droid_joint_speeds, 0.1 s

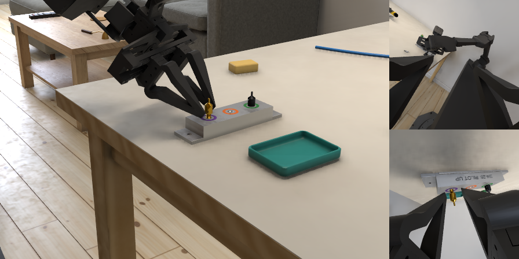R joints 55 55 54 -46 97 121, 459 -145 36, 39 -69 -61, 87 50 0, 26. L joints 48 -23 152 142 38 46, 241 154 225, 33 -94 -12, -89 -35 29, 66. Camera 132 -674 275, 47 79 -40, 86 -51 0

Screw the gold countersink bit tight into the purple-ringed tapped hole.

[-0.08, -0.24, 0.19, 0.31, -0.18, -1.06, 0.61, 0.00, 0.00, 0.00, 0.00, 0.00, 0.00, 0.00]
